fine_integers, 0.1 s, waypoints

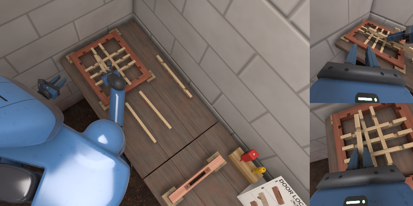R 554 -29 89, 50 50 -71, 71 -71 0, 15. L 428 179 146, 90 -23 -36, -25 -97 0, 28. Base. Camera -70 -348 1482, 35 0 -94, 23 -97 9
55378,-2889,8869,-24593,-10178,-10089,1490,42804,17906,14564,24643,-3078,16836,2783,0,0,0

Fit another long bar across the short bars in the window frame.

55241,-3057,9000,-24443,-10350,-10073,0,42634,17785,14611,24678,-3168,16694,2783,1542,920,333
